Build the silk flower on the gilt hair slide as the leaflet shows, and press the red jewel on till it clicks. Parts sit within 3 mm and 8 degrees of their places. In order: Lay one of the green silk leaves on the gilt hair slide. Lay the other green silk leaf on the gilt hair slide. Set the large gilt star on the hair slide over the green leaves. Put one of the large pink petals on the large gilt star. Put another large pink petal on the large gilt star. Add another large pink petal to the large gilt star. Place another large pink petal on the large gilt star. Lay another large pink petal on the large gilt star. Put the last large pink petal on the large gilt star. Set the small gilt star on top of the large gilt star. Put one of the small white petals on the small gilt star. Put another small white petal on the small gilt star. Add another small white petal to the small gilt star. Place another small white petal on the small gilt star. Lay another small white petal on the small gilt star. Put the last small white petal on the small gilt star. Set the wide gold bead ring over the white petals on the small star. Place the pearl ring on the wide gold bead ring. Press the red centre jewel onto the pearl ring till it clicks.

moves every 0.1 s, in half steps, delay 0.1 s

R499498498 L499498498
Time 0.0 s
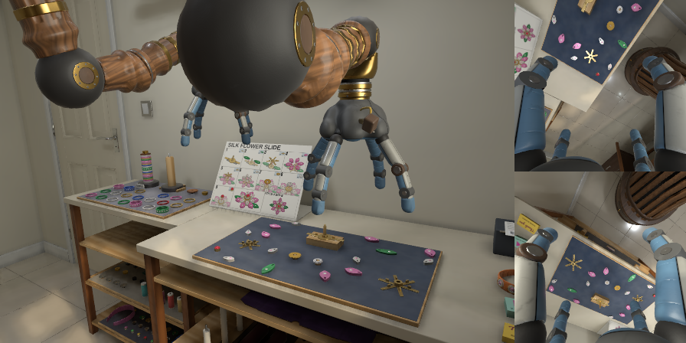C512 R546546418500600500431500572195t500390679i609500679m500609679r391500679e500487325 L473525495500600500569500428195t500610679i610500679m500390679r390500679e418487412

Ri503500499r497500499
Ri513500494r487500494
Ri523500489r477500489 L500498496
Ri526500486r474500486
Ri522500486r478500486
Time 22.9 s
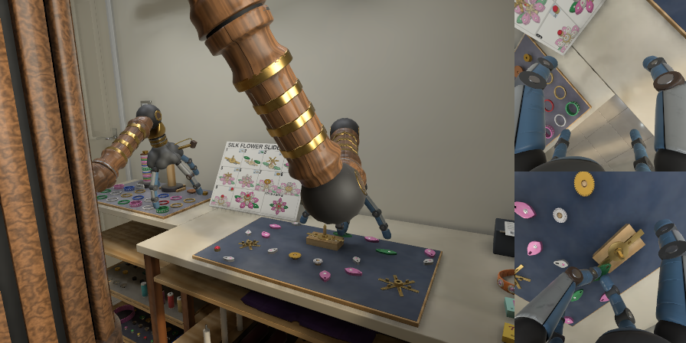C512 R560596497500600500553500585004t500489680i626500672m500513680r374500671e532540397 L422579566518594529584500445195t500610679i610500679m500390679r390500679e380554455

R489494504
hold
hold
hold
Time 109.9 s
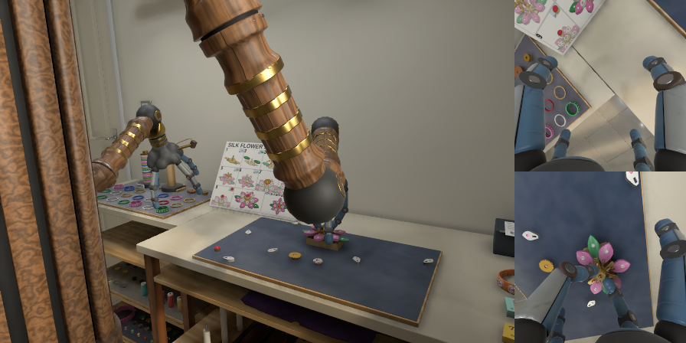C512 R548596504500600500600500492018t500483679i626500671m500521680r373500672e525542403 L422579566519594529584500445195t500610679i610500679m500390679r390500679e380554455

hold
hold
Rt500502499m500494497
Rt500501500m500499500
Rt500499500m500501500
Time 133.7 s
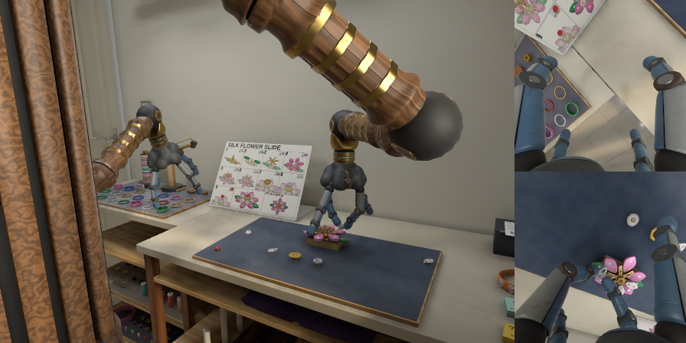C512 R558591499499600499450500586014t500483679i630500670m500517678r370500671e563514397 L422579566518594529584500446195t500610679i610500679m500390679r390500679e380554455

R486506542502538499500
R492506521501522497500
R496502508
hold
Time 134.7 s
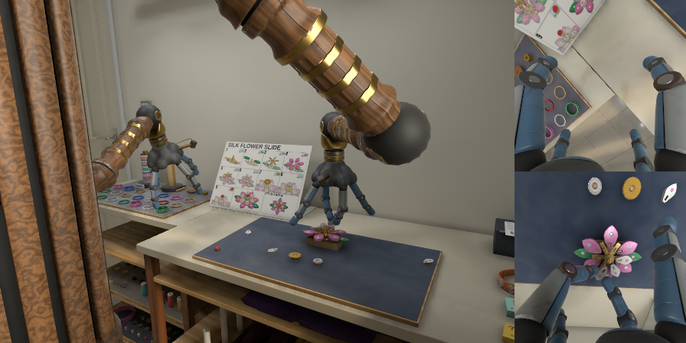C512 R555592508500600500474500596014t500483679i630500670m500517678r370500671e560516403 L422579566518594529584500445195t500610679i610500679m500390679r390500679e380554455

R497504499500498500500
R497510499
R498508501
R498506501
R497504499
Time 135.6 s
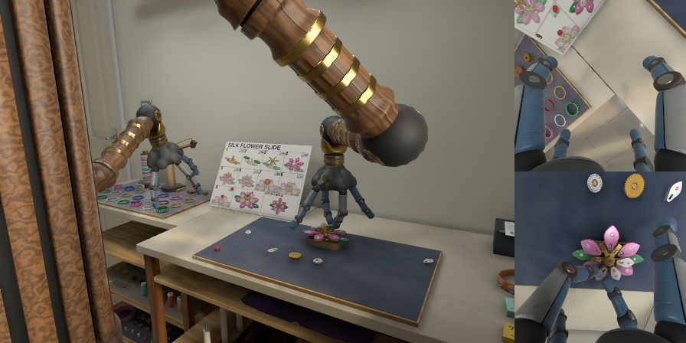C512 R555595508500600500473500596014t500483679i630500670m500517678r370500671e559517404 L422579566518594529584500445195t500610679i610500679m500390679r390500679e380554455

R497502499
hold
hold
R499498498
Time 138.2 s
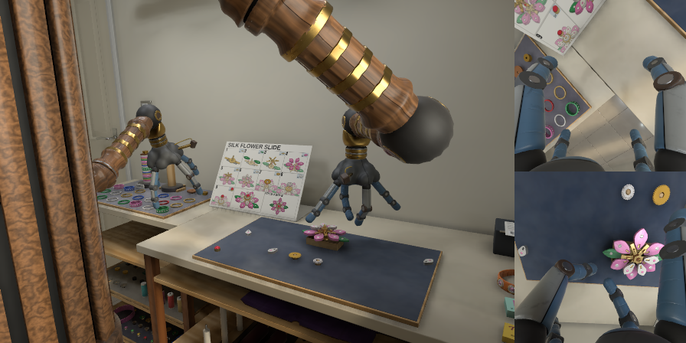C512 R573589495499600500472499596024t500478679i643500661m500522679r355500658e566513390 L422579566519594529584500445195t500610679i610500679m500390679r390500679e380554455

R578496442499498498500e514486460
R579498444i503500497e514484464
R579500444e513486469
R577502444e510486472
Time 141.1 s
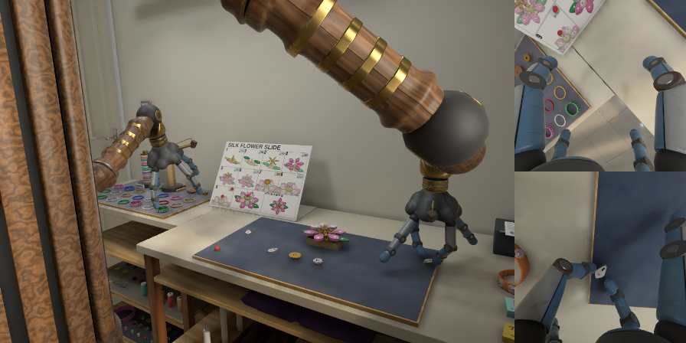C512 R611607469499600500469500595029t500476679i643500660m500524679r354500658e567512378 L422579566518594529584500445195t500610679i610500679m500390679r390500679e380554455

R497502499i505500496
hold
Ri503500497
hold
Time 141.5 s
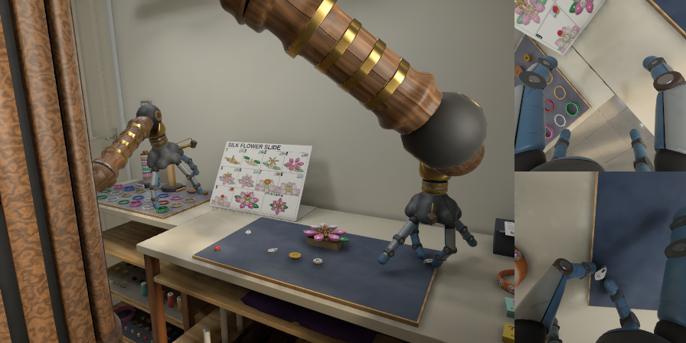C512 R611607469500600500469500595029t500476679i646500657m500524679r354500658e566512378 L422579566518594529584500445195t500610679i610500679m500390679r390500679e380554455

hold
Rt500505500m500495500
hold
Rt500506500m500495500
Rt500506500m500495500
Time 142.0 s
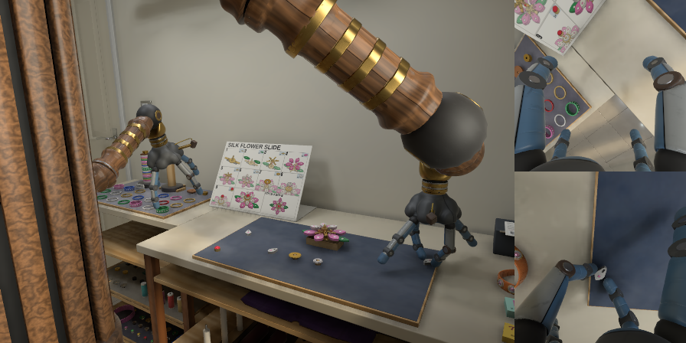C512 R611607469500600500469500595021t500480679i646500657m500521679r354500658e566512378 L422579566518594529584500445195t500610679i610500679m500390679r390500679e380554455

Rt500502499i499500501m500497499
Rt500505497i494500505m500493497r505500504
Rt500505497i493500506m500493496r507500506
Ri492500506m500494497r508500506
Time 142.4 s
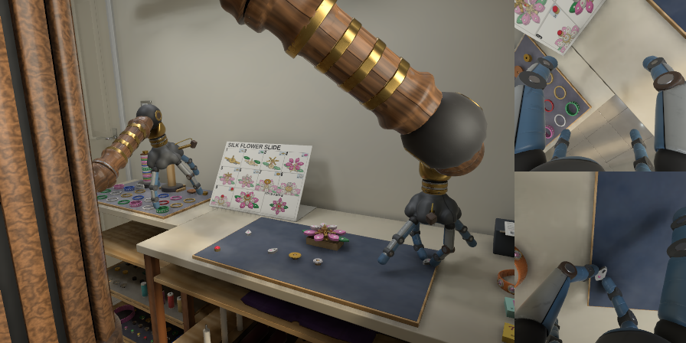C512 R611607469499600500469500595015t500483678i644500660m500518678r356500659e566512378 L422579566518594529584500445195t500610679i610500679m500390679r390500679e380554455

R497488499i492500506r508500506
R497470499500502500500i492500506r508500506e510488497
R489446506500510500500i493500505r508500505e512484492
R475428512500520500500i492500505r508500505e508488493
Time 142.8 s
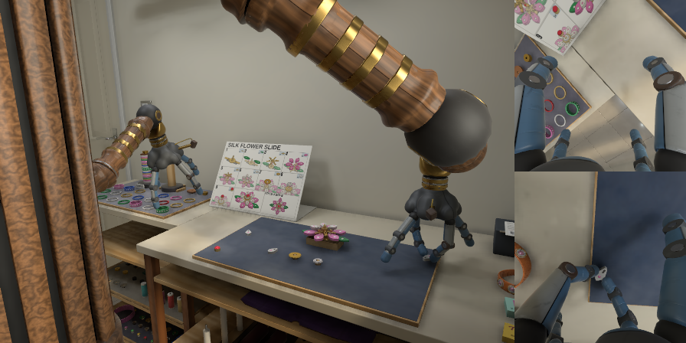C512 R610601469500600500473500596014t500483679i633500667m500517678r367500668e568510376 L422579566518594529584500445195t500610679i610500679m500390679r390500679e380555455

R453430523500530500500e501498502
R430446537500540500500e490512516
R413470544498544501500e481526527
R408488548498546501500i498500501r502500501e475532535
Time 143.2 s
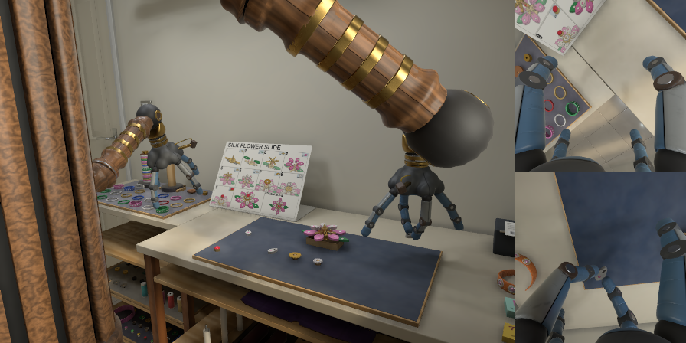C512 R596589477500600500501500600014t500483679i628500671m500517678r372500671e566513377 L422579566518594529584500446195t500610679i610500679m500390679r390500679e380554455

R406496549500546500500
R406498549500544500500
R408498548501544502500
R408500548501542502500e466530546
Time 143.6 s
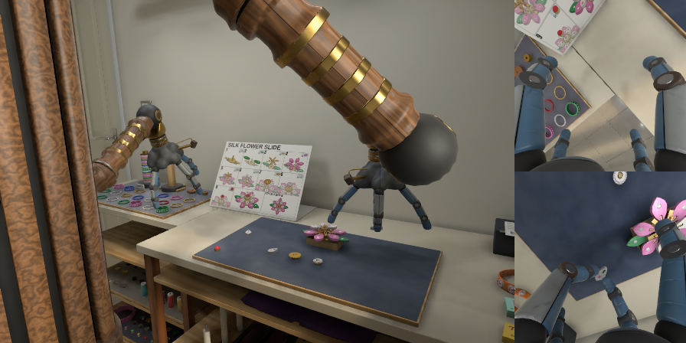C512 R576589488500600500536500593014t500483679i626500671m500517678r374500671e558522385 L422579566518594529584500445195t500610679i610500679m500390679r390500679e380554455

R408502548500542500500e467526548
R411504545500542500500e463528549
R426508538500536500500e465526541
R449514525500524500500e474518529
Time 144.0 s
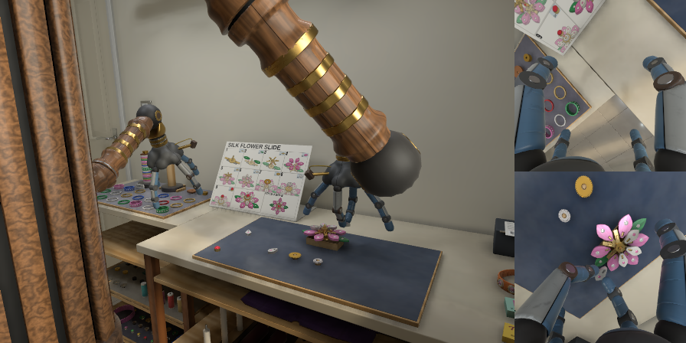C512 R559590497500600500561500579014t500483679i626500671m500517678r374500671e552527392 L422579566518594529584500445195t500610679i610500679m500390679r390500679e380554455

R471512514500512500500
R490504503
R499500498503502501500
hold
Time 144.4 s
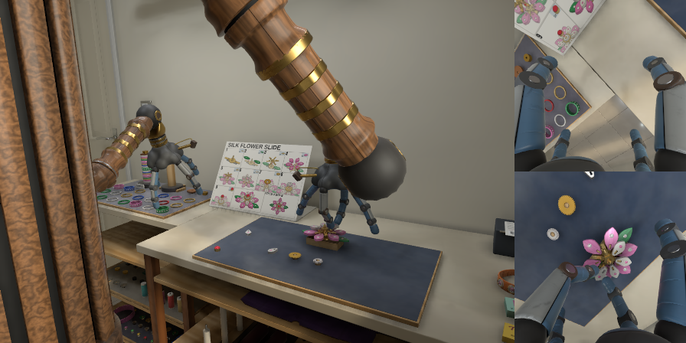C512 R554592500500600500568500574014t500483679i626500671m500517678r374500671e548529396 L422579566518594529584500445195t500610679i610500679m500390679r390500679e380554455

R497498499
hold
hold
hold
hold
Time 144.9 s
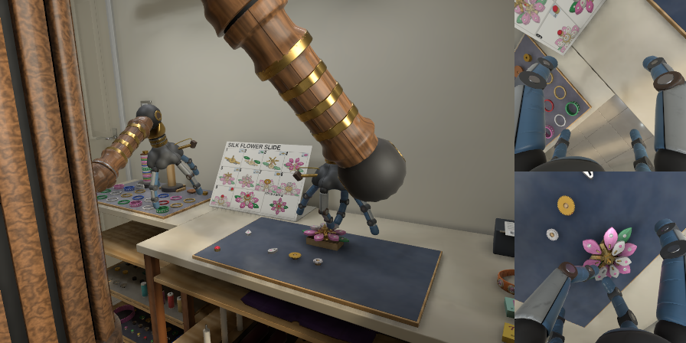C512 R554592500499600500568500573014t500483679i626500671m500517678r374500671e547530396 L422579566518594529584500445195t500610679i610500679m500390679r390500679e380554455

hold
R497504499499498498500
R497508499499496498500
R497508499
R497506499
R497504499
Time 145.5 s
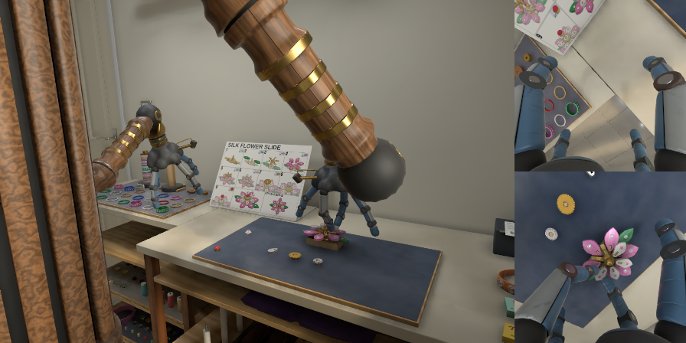C512 R554594500500600500567500574014t500483679i626500671m500517678r374500671e547530396 L422579566518594529584500445195t500610679i610500679m500390679r390500679e380554455

R499504498
R499504498
R497504499
R497504499
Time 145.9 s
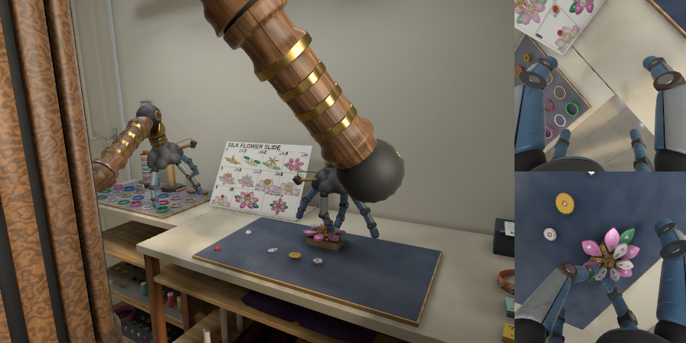C512 R554595500500600500567500574014t500483679i626500671m500517678r374500671e547530396 L422579566518594529584500445195t500610679i610500679m500390679r390500679e380554455

R497504499
R497504499
hold
R497502499
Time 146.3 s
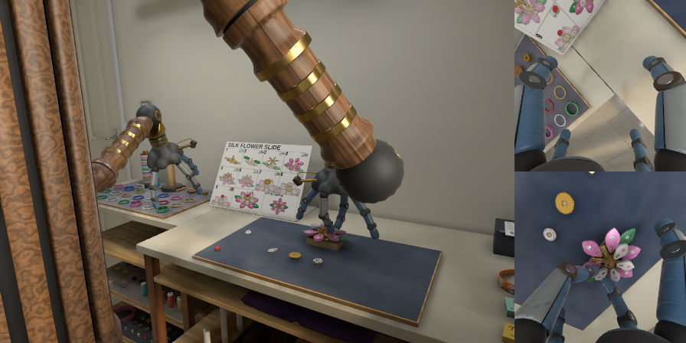C512 R554595500500600500567500574014t500483679i626500671m499517678r374500671e547530396 L422579566518594529584500445195t500610679i610500679m500390679r390500679e380554455

hold
R497500499
R497490499
R497480499
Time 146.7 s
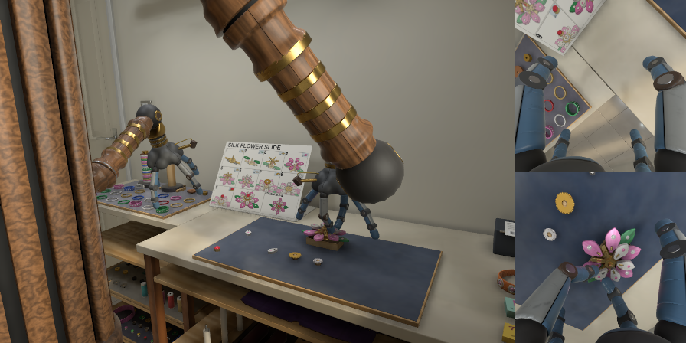C512 R554595500500600500567500574014t500483679i626500671m499517678r374500671e547530396 L422579566518594529584500445195t500610679i610500679m500390679r390500679e380554455

R497482499
hold
hold
hold
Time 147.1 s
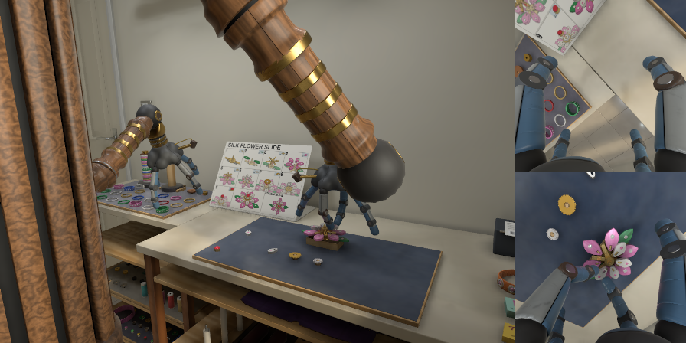C512 R554593500500600500567500574014t500483679i626500671m500517678r374500671e547530396 L422579566518594529584500445195t500610679i610500679m500390679r390500679e380554455

hold
hold
R501500497
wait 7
Rm502494497
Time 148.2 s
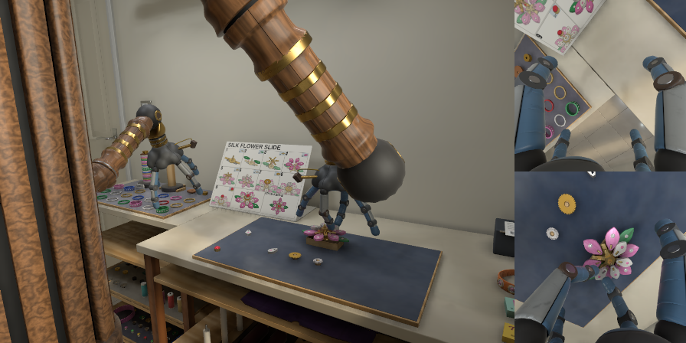C512 R554593499500600500567500574014t500483679i626500671m500517678r374500671e547530396 L422579566518594529584500445195t500610679i610500679m500390679r390500679e380554455

R497500499
R499502498500498500500
R499504498
R499506498m499494497
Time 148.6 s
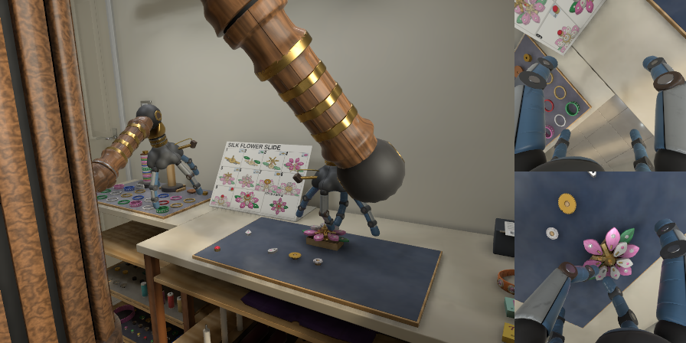C512 R554594499500600500566500575014t500483679i626500671m502517678r374500671e547530395 L422579566518594529584500445195t500610679i610500679m500390679r390500679e380554455

R497506497
R497504497
R499502498
R499504498
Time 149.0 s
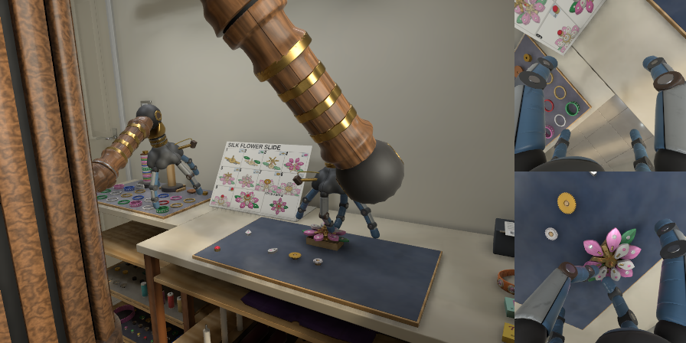C512 R554595499500600500566500575014t500483679i626500671m501517678r374500671e547531395 L422579566518594529584500445195t500610679i610500679m500390679r390500679e380554455

R497504499
R497504499
R498504501
hold
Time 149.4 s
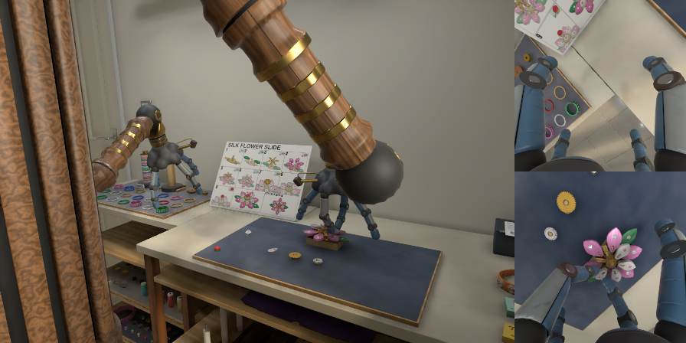C512 R554596499500600500566500575014t500483679i626500671m500517678r374500671e546531395 L422579566518594529584500445195t500610679i610500679m500390679r390500679e380554455

hold
R497490499
R497478499e511490503
hold
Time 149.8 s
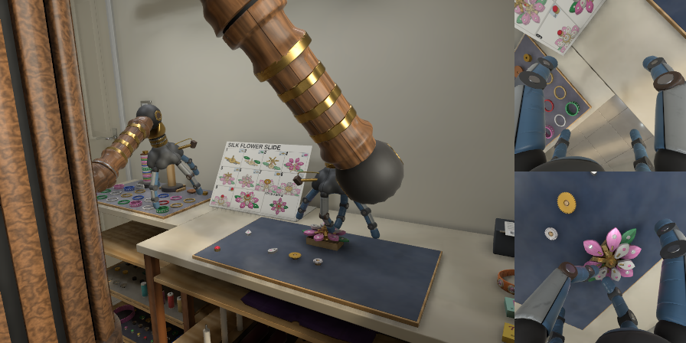C512 R554594499500600500566500575014t500483679i626500671m501517678r374500671e547530395 L422579566518594529584500445195t500610679i610500679m500390679r390500679e380554455

R499492498
R497498499
hold
hold
hold
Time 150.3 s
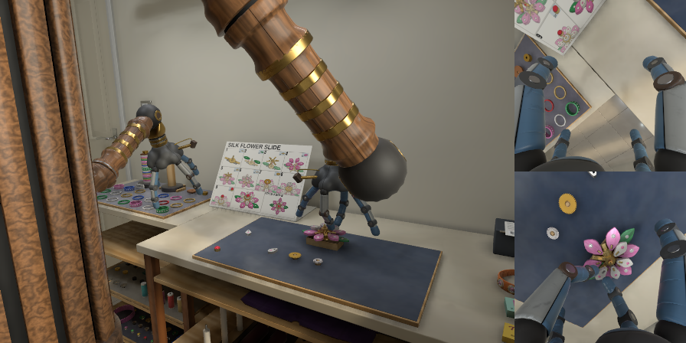C512 R554593499500600500566500575014t500483679i626500671m501517678r374500671e548530395 L422579566518594529584500445195t500610679i610500679m500390679r390500679e380554455

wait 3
R497498499496502495500
R496500501494502489500
R496500501494502487500
R496500501494504487500
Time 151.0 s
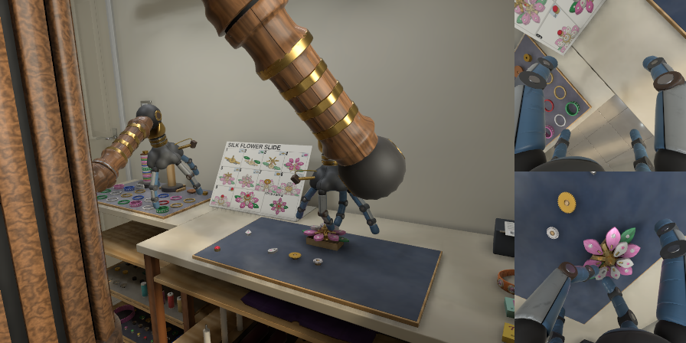C512 R554593499506600496567499574014t500483679i626500671m501517678r374500671e548529398 L422579566518594529584500445195t500610679i610500679m500390679r390500679e380554455

R496500501495504491500
R497500499496502493500m499494497
hold
hold
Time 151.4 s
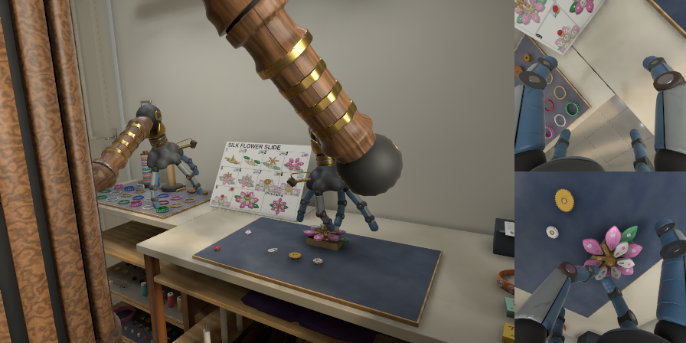C512 R554594500512599493568497573014t500483679i626500671m500517678r374500671e548529400 L422579566518594529584500445195t500610679i610500679m500390679r390500679e380554455

hold
hold
hold
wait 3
R497498499500494500500
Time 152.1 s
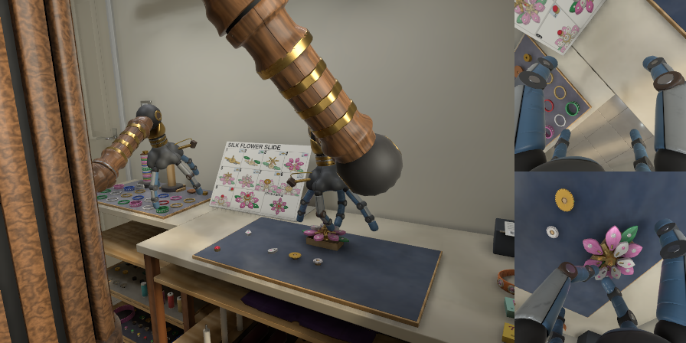C512 R554594500512599493568497573014t500483679i626500671m500517678r374500671e548528400 L422579566518594529584500445195t500610679i610500679m500390679r390500679e380554455

R497498499500488500500
R497500499
hold
R497498499
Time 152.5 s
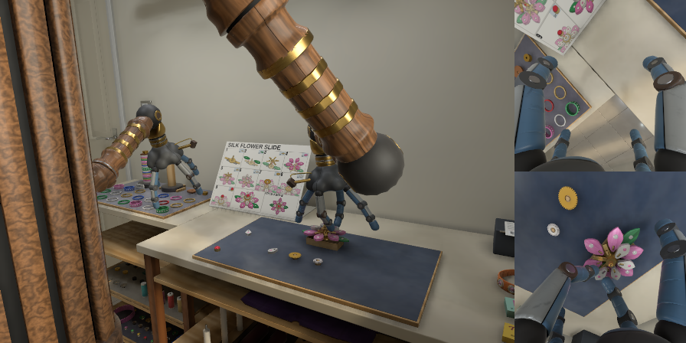C512 R554594500512599494564497576014t500483679i626500671m500517678r374500671e548528400 L422579566518594529584500445195t500610679i610500679m500390679r390500679e380554455

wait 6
R499500498
hold
R499502498
R499502498
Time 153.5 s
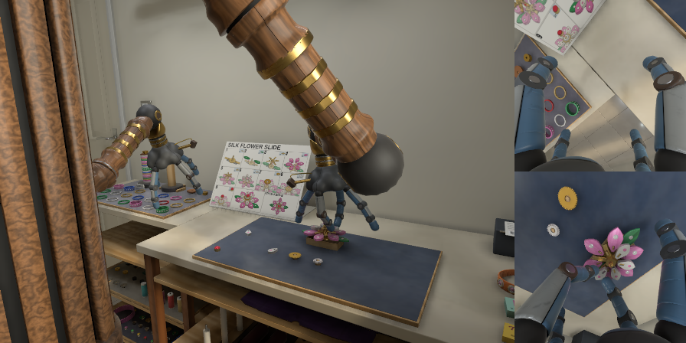C512 R554594500512599494564497576014t500483679i626500671m500517678r374500671e548528400 L422579566518594529584500445195t500610679i610500679m500390679r390500679e380554455

R497502499t500503499m501494497
R497502499
R499504498
R499504498
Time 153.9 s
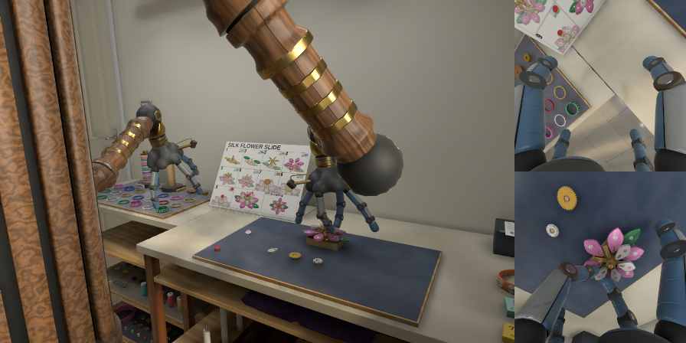C512 R554595500512599494564497576014t500483679i626500671m500517678r374500671e548529400 L422579566518594529584500445195t500610679i610500679m500390679r390500679e380554455

R497504499
R497504499
hold
hold
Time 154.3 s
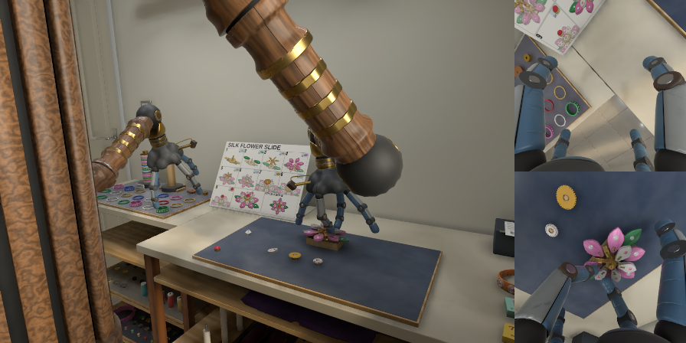C512 R554596500512599494564497576014t500483679i626500671m500517678r374500671e547529400 L422579566518594529584500445195t500610679i610500679m500390679r390500679e380554455

hold
hold
hold
hold
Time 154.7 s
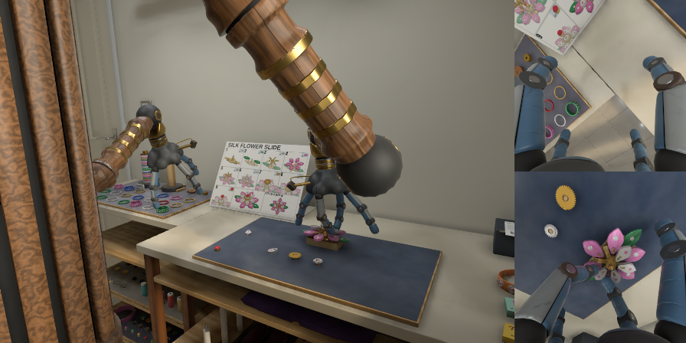C512 R554596500512599494564497576014t500483679i626500671m500517678r374500671e547529400 L422579566518594529584500445195t500610679i610500679m500390679r390500679e380554455

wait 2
Rm501496498
Rt500501499m501498499
Rt500499500m500501500
Rm500501500
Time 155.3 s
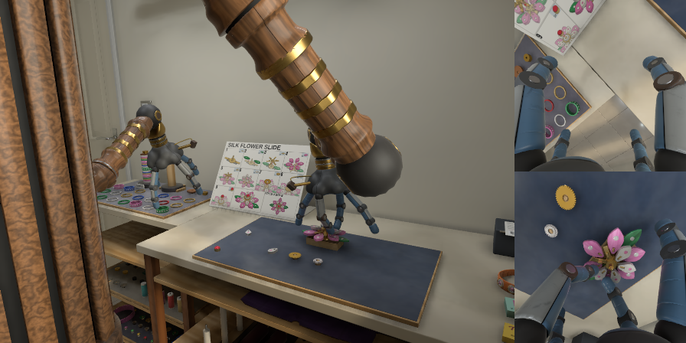C512 R554596500512599494564497576015t500482679i626500671m500517678r374500671e547529400 L422579566518594529584500445195t500610679i610500679m500390679r390500679e380554455

Rt500498500m500502500
Rt500497500m500503500
hold
Rt500497500i508500495r492500495
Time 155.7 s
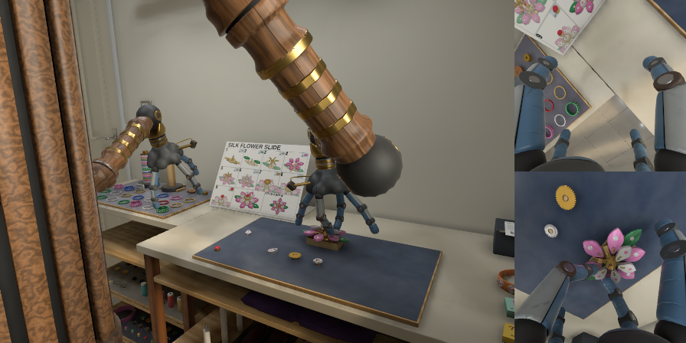C512 R554596500512599494564497576020t500480679i626500671m500519678r374500671e547529400 L422579566518594529584500445195t500610679i610500679m500390679r390500679e380554455

Ri512500492r488500492
R499486498t500499500i513500491r484500489
R497474499i510500493m500501501r488500491
R487470498501510502500i508500494r492500494e504496507
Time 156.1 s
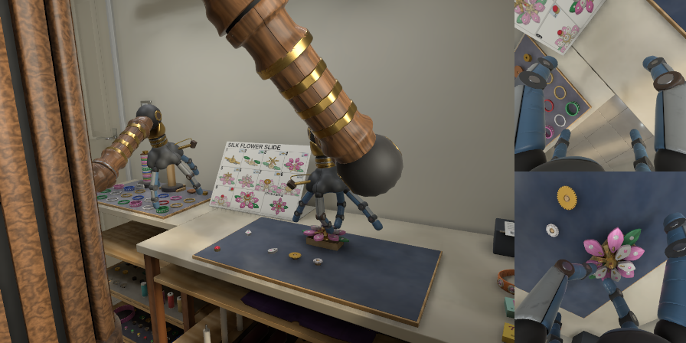C512 R554594499512599494565497576023t500478679i638500664m500521678r361500663e548529400 L422579566518594529584500445195t500610679i610500679m500390679r390500679e380554455

R471472495501524502500i506500495r496500496e492504509
R451482490501544502500i504500497r497500498e466524506
R431492486503562503500e444540503
R420498486504568505500i501500499e432546498
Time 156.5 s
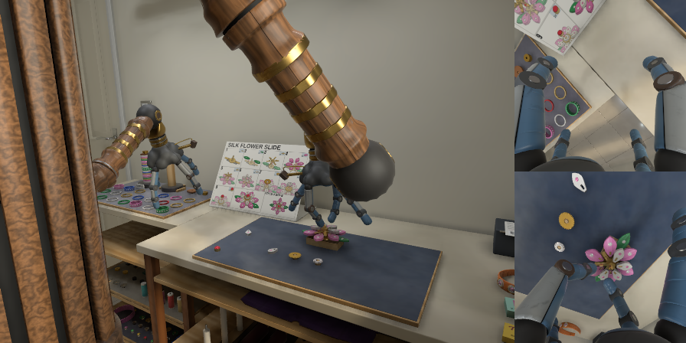C512 R546589498508599492582498557025t500478679i646500658m500522679r354500657e545531400 L422579566518594529584500445195t500610679i610500679m500390679r390500679e380554455

R419498484505570503500e425546496
R419500484505570503500e420546494
R420502486505568503500e417542491
R420506486504568501500e413540490
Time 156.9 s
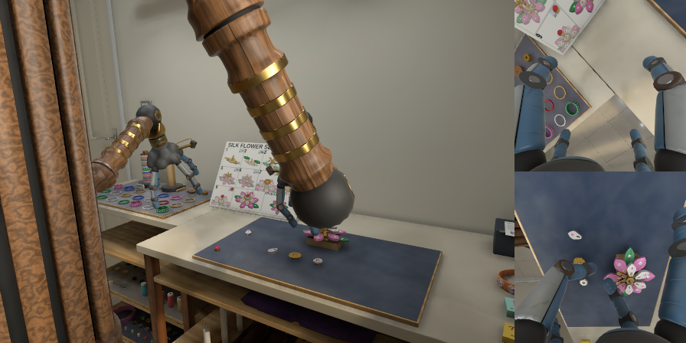C512 R528589495501600494600499506025t500478679i645500658m500522679r355500658e527542398 L422579566519594529584500445195t500610679i610500679m500390679r390500679e380554455

R422510485506568498500e407536485
R428524485506566498500e402534481
R437538486504562499500e399528480
R459542490504544499500e422518485
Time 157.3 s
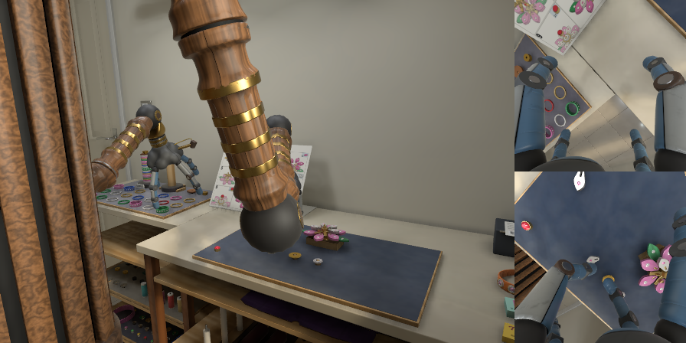C512 R509595492499600499586500449024t500478679i646500658m500522679r355500658e499552393 L422579566519594529584500445195t500610679i610500679m500390679r390500679e380555455

R482538495501524497500e451508490
R494524495499510498500e480502496
hold
R501500497502500499500
